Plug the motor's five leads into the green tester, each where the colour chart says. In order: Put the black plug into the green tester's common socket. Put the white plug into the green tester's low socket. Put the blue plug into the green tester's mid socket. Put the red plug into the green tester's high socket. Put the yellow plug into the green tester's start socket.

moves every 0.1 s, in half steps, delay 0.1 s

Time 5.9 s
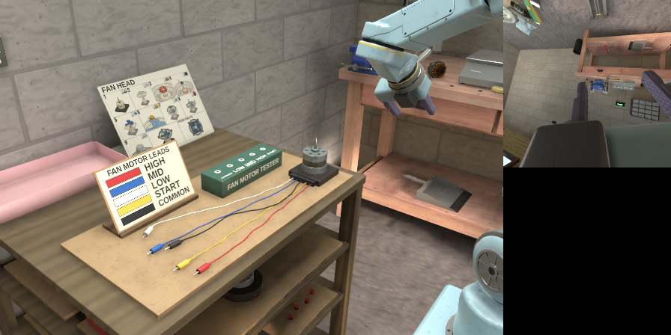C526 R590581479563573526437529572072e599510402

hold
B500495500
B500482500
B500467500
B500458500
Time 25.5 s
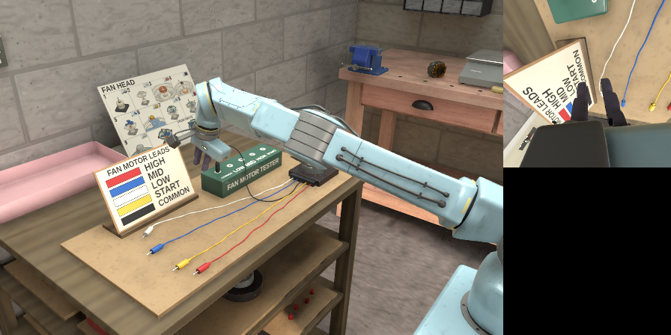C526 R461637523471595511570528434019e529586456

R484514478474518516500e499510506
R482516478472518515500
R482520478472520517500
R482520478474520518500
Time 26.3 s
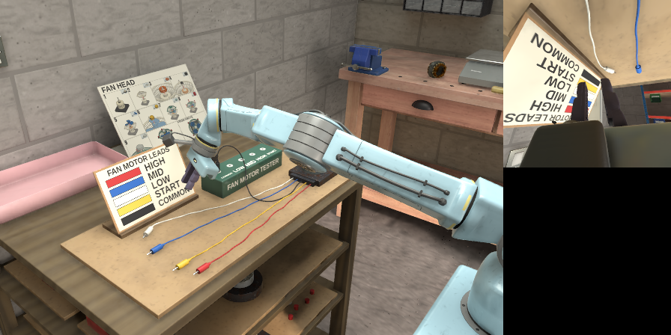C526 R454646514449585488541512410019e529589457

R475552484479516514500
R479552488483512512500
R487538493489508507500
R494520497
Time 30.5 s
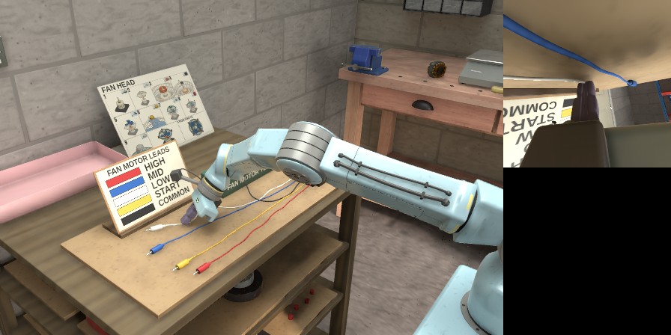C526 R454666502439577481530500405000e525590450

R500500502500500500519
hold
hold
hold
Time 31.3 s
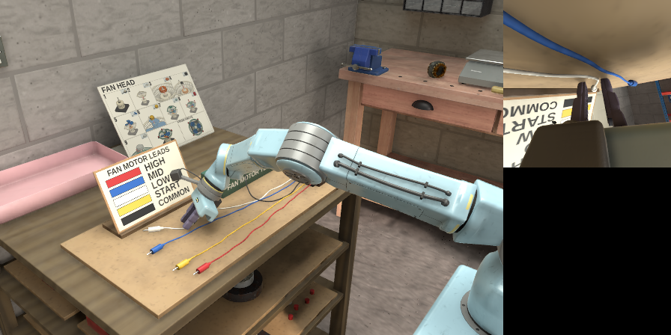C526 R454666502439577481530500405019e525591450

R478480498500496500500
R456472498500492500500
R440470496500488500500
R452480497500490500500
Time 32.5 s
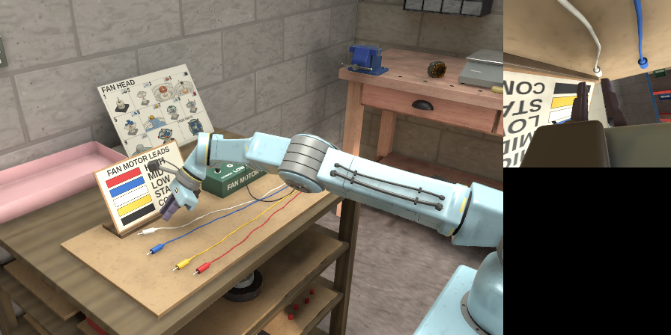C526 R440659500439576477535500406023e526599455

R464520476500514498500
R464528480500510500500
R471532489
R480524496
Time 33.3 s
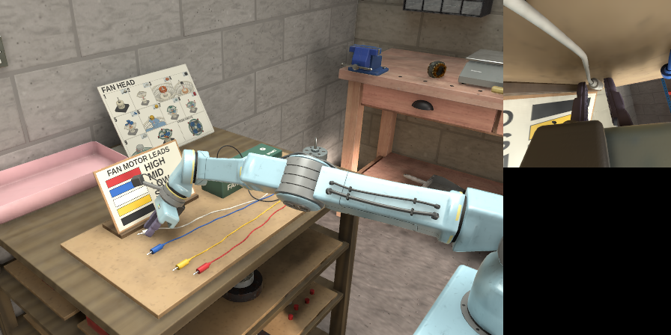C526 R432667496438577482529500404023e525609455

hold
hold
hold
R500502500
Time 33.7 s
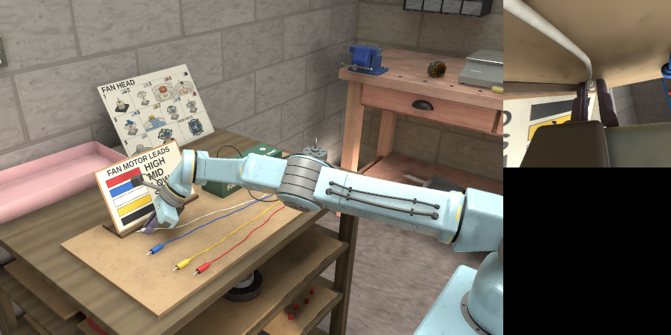C526 R432667496438577481529500404013e525610455

hold
hold
hold
R502500500502498498500
R508496499504494498500
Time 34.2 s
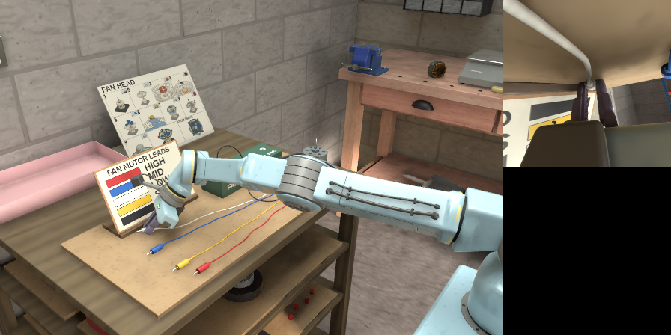C526 R432667496438577481529500404012e525609455

R518486496505484494500
R527476493507476491500
R535474495511470489500
R535472493511468489500
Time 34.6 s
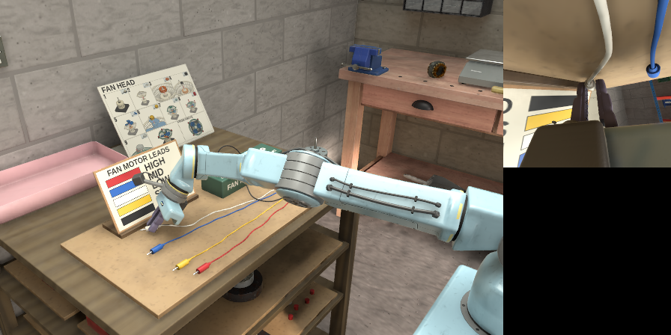C526 R436663495445580478542503409012e525604454

R537472495511468489500
R536472499511468489500
R534472499513468487500e502486498
R534474503513468487500e504490498
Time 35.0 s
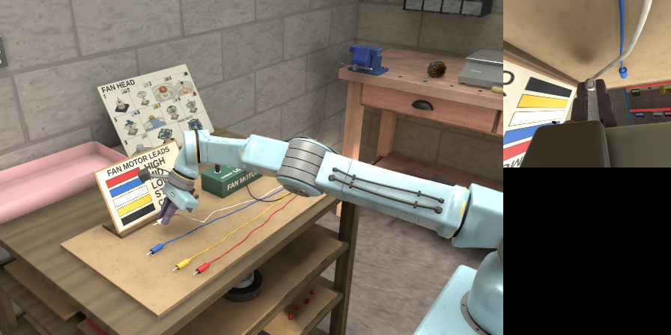C526 R445657494460588473565507424012e526599454

R530474503513466489500
R531476507513468491500
R529478509515468491500
R527478509517468492500
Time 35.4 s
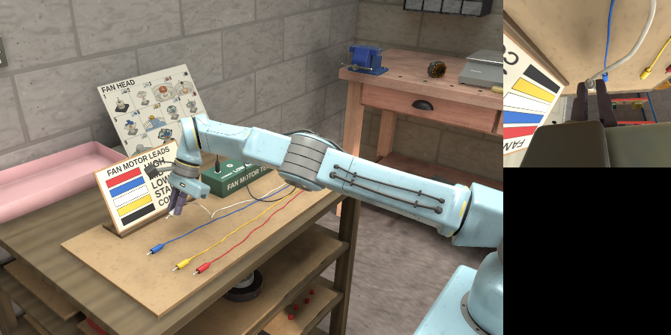C526 R452651495473593474583509444012e526596455

R527480513515468491500
R525480514515468491500
R524482518517468494500
R522484518517468496500
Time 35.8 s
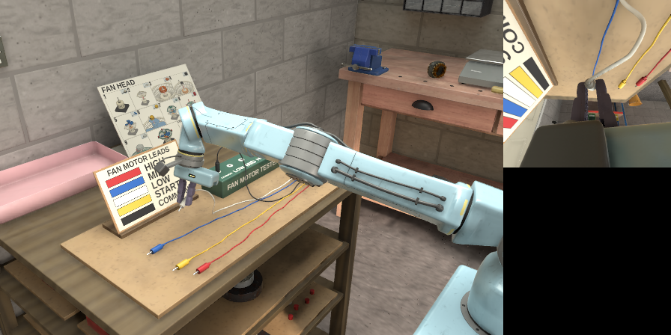C526 R457647498483596479593509464012e527593455

R520484520517468496500
R518484524518470496500
R519484528518470496500
R519484528520470496500
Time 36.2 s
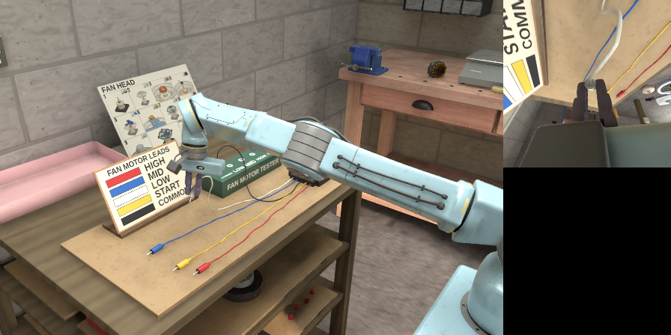C526 R461644503489599489599509489012e528590455

R517484532520470496500
R515482534522470498500
R518482540522472500500
R518480540524472500500
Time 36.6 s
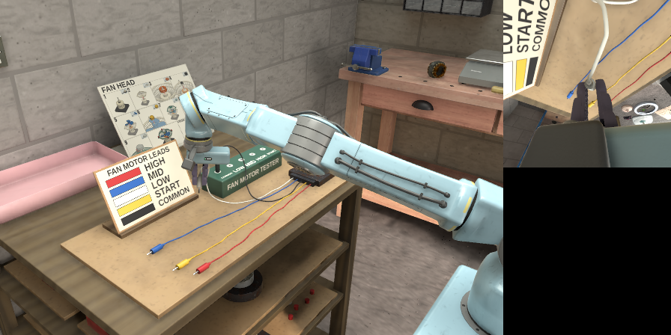C526 R465640511492600503599507513012e528586452

R518476544526474502500e496476480
R516476548526476502500e500478482
R515474554528478505500e503474488
R514472560529480507500e505474490
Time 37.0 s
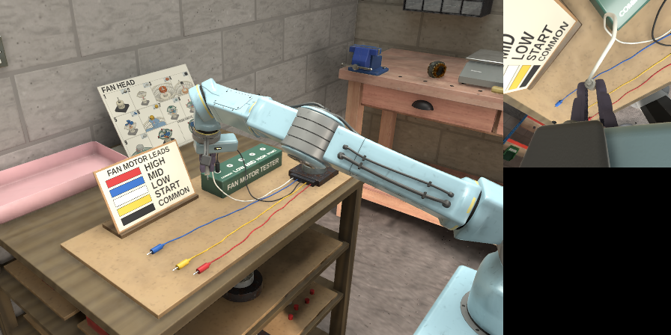C526 R469634523487597522593504536012e528580449

R514470564529482509500
R514468568531484513500
R515470570531486515500
R513472574533490515500
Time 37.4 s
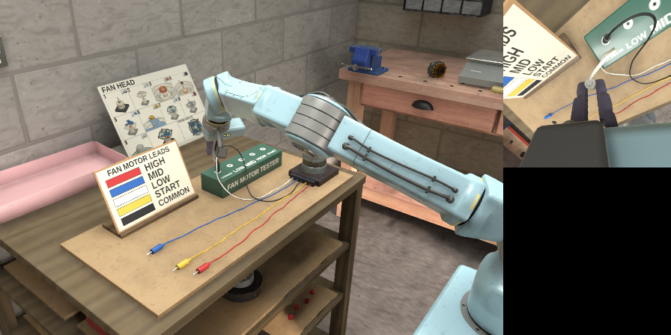C526 R472627537475588541587502549012e530574449

R515484578533492517500
R517502576533494517500
R522532568529500515500
R523560558525504512500
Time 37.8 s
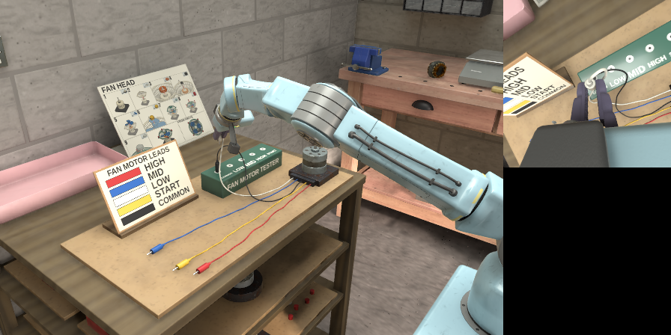C526 R475626552464574557585501553012e533573454

R520572542517506510500e498530522
R516566524509508507500e494530516
R511556511506508503500
R507540507
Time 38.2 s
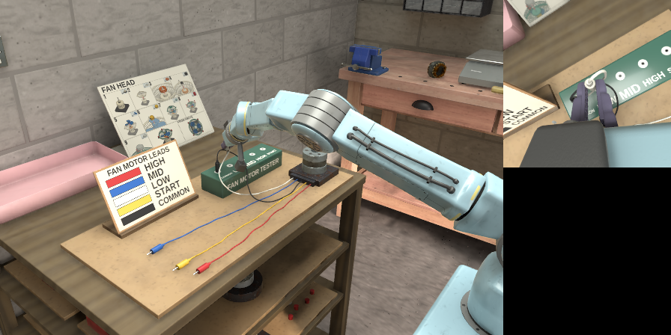C526 R479642560463565567588500548012e532579458

R504522502500502500500
R500510500
hold
hold
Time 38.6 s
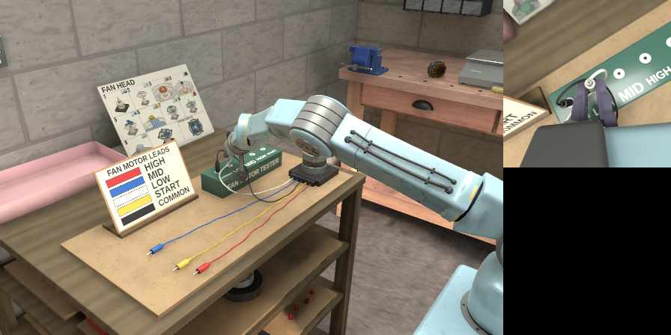C526 R480645560464565567588500547012e532581458

hold
R500500500
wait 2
R512490497
R525480494
R537470491
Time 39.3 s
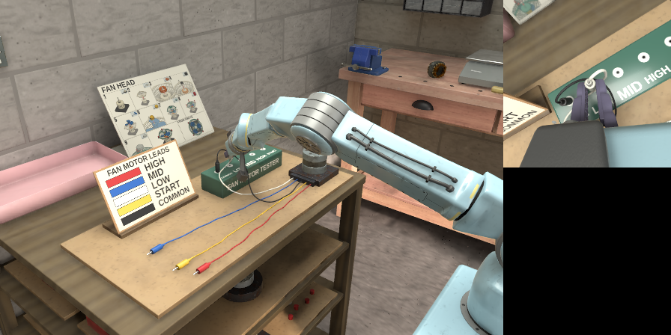C526 R482643560464565567588500547012e534576458

R543468488
R539470488
R527478491
R506496499
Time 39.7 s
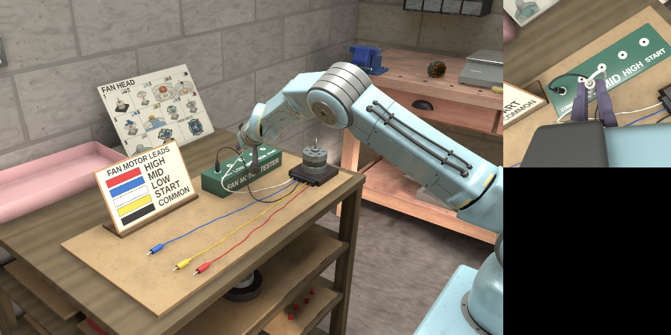C526 R490637557464565567588500547012e541564459

R489510505
R473524507
R465526511502500500500
R465526511
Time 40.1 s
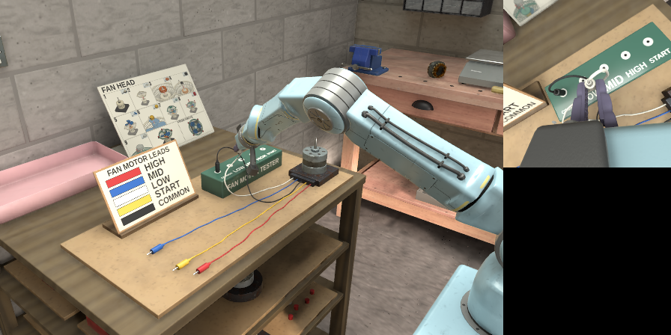C526 R485640559464565567588500547012e537571459

R469524511
R477516508
R485510505
R494504501
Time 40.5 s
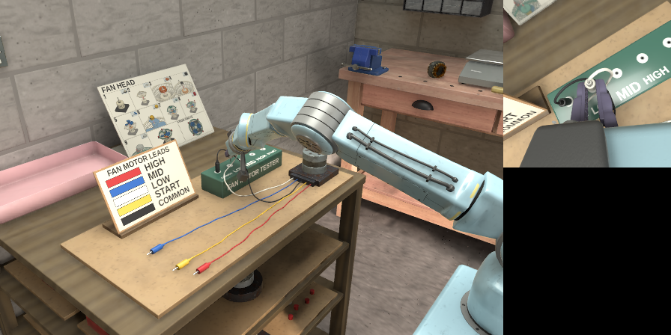C526 R480644561464564568588500547012e533580458

R498504500
hold
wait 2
R500504500
R500508500
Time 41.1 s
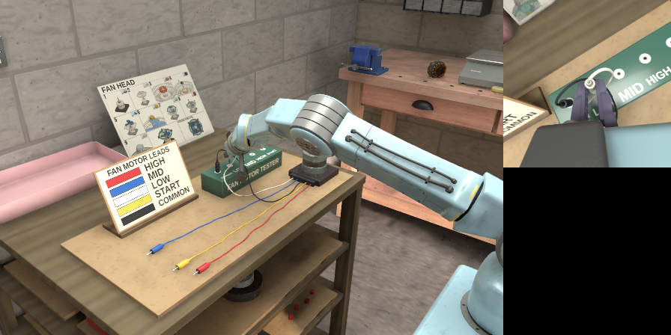C526 R480645561464564568588500547012e533580459

R500510500
R500510500
R500510500
R500510500
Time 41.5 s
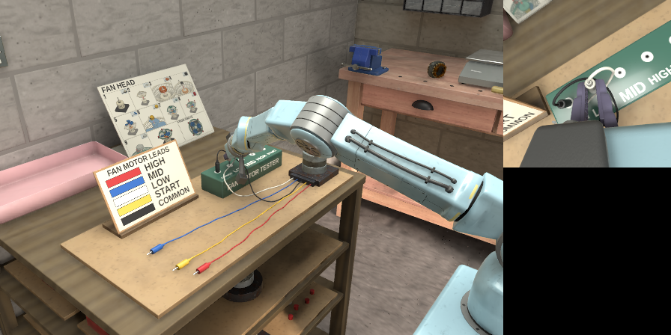C526 R480647561464564568588500547012e533581459

R500510500
R500510500
R500508502
hold
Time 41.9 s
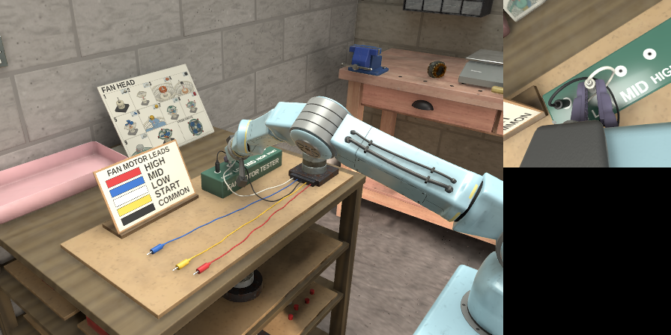C526 R480649561464564568588500547012e533582460

hold
hold
R500516500498500500500
R500530500
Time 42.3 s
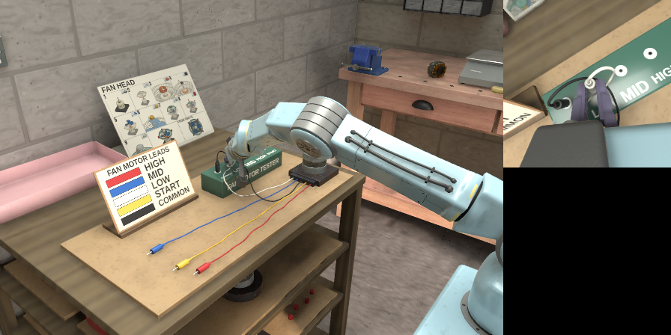C526 R480650561464564567588500547012e533582460

R500536500496500498500
R500540500
R500540500494500497500
R500536500
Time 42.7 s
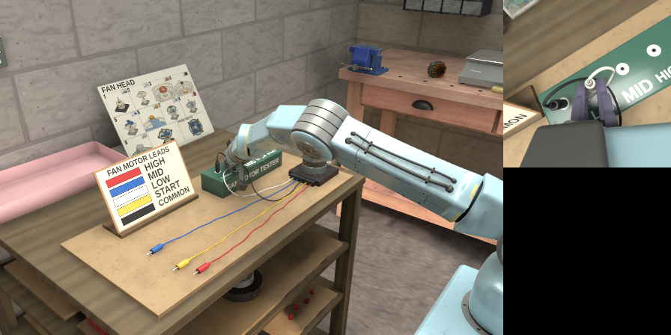C526 R480652561464564568588500547012e533584461

R500518500494500497500
R500504500498500500500
R500496502
R500492502
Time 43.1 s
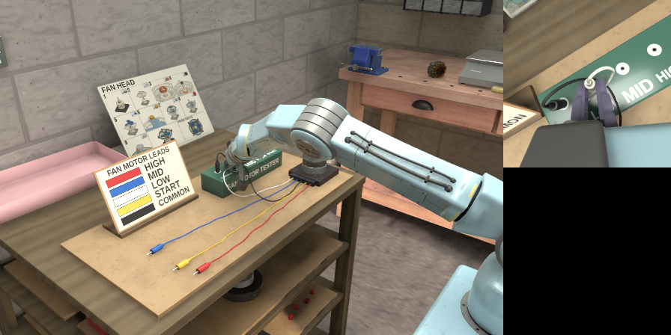C526 R480652561464565567588500547012e533583461

hold
hold
R500500500500500500500
hold
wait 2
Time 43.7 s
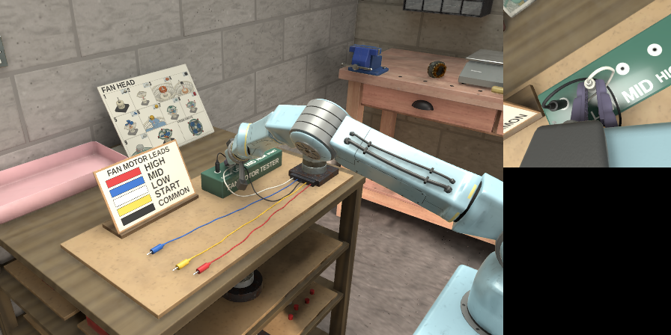C526 R480651561464565567588500547012e533583461

R500500500500500500510
R500500500500500500507
hold
R502502500
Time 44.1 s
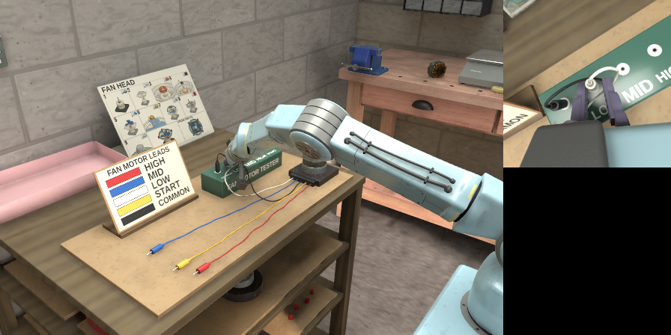C526 R480651561464565567588500547019e533583460

hold
hold
R500494500
R500484498
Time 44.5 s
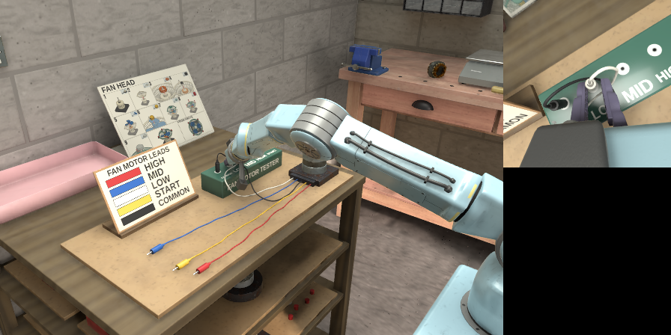C526 R480650561464565567588500547019e533583460

R503468490498504502500
R504456478492506503500
R497446464482510502500
R493444451474516503500
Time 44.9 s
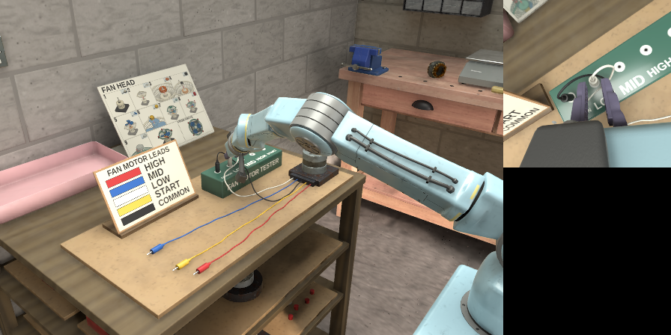C526 R480640555467571562591506541019e531578455

R487454443470518503500
R483468442466518503500
R479480444466518503500
R477488444465520505500
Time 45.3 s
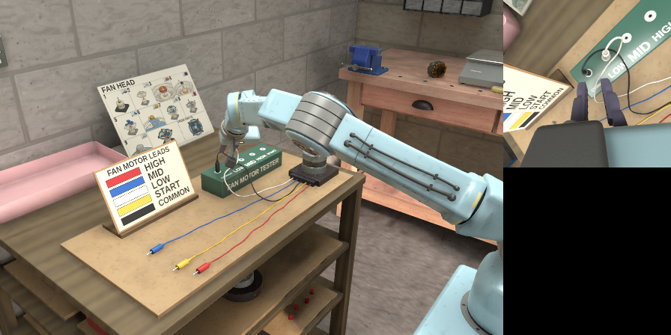C526 R476634542473584548595517525019e529576448

R475494443465520505500
R475498443466518503500
R475502445468518503500
R473504445465518505500
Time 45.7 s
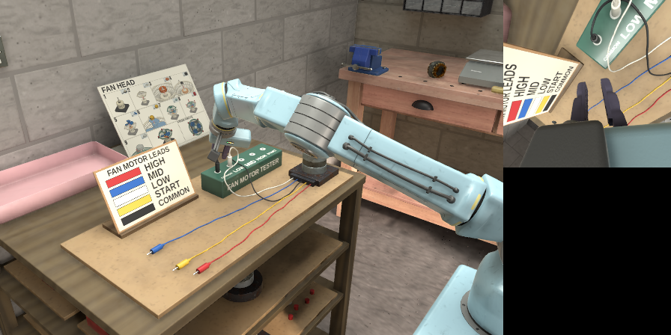C526 R471633529476593529597524505019e529576447

R471506445465518505500
R473508447465518505500e499518512
R471510445465518505500
R471512445465518505500
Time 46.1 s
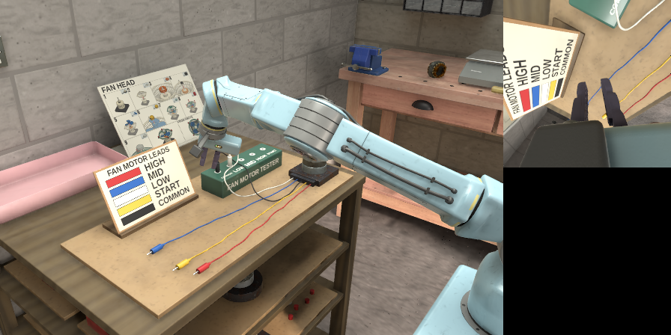C526 R466635519476596511596526488019e529579450

R471512445465518505500
R471512445468518503500
R469516445468518503500
R469518445465518505500
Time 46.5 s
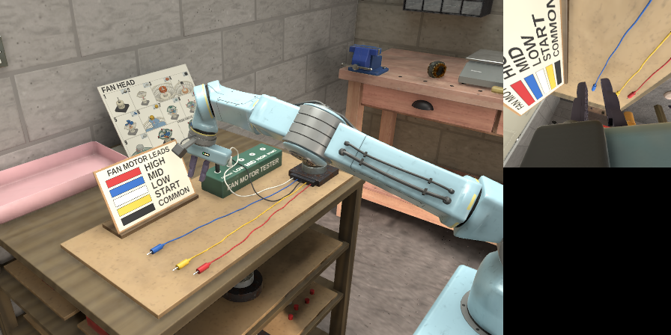C526 R458638505473595487591522465019e528583452

R471518447465518505500
R471522447467518505500
R469528447467518505500
R469532447467518505500
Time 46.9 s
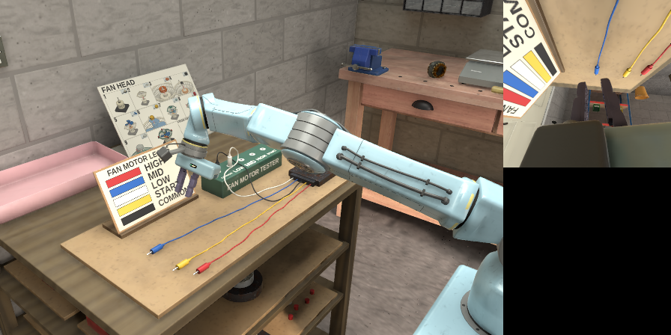C526 R453643495467590470585515450019e527588453

R467542449465518505500
R467550451467518505500
R472556461474516503500e488546497
R479554468480512502500
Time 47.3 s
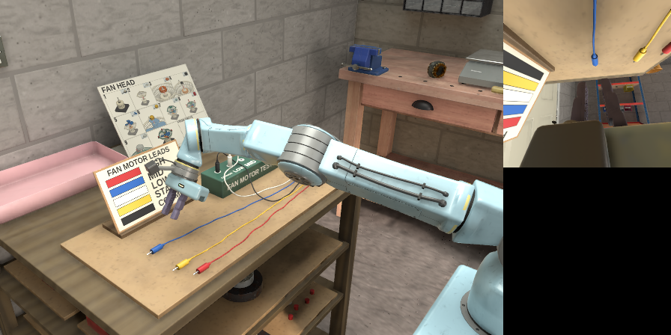C526 R445655483459579454577503436019e525596453

R488540481488506503500
R495520493494502501500
R498506498
hold
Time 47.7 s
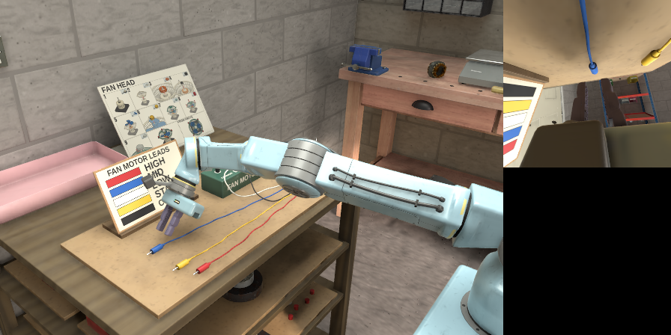C526 R444659482458577452575500434019e525601453

hold
hold
hold
R497508494500498500500
R491518487
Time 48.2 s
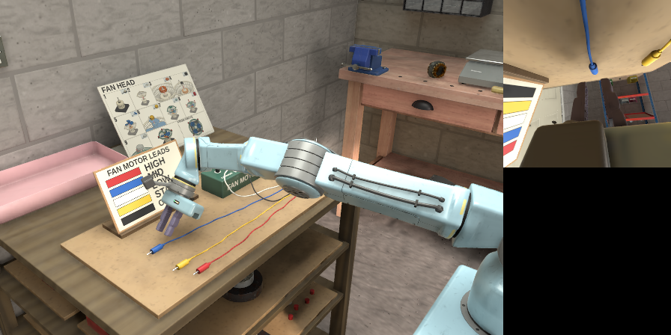C526 R444659481458577452576500435019e525601453

R486530479500496500500
R482536474500496500500
R484530480
R489518487500498500500
